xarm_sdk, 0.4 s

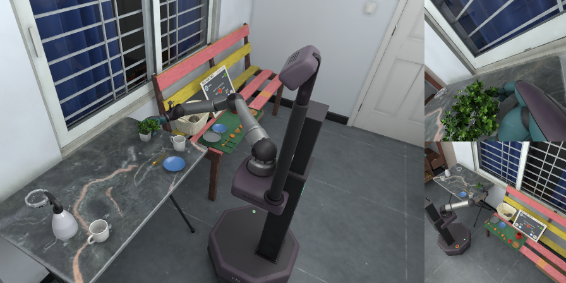R 722 41 785, -14 93 -34, 99 15 0, 83, tips 15 -2 124, 24 96 125, 7 95 126, -10 40 66, -21 39 59. Base. Camera -165 1059 1771, 33 -71 -62, -88 -47 7
arm.set_servo_cartesian([721.7, 41.1, 785.0, -179.9, -70.0, 98.6])
arm.set_gripper_position(731)
arm.move_thumb(15.3, -2.0, 124.3)
arm.move_index(23.6, 95.8, 125.1)
arm.move_middle(6.5, 95.3, 125.7)
arm.move_ring(-9.8, 39.9, 66.0)
arm.move_little(-21.5, 38.8, 59.5)
base.move(0.0, 0.0, 0.0)

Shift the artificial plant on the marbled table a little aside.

arm.set_servo_cartesian([721.6, 41.6, 784.5, -179.8, -70.0, 98.5])
arm.set_gripper_position(506)
arm.move_thumb(15.3, 11.0, 124.3)
arm.move_index(23.6, 81.6, 125.2)
arm.move_middle(6.5, 82.9, 125.2)
arm.move_ring(-9.9, 40.0, 65.9)
arm.move_little(-21.2, 39.0, 58.6)
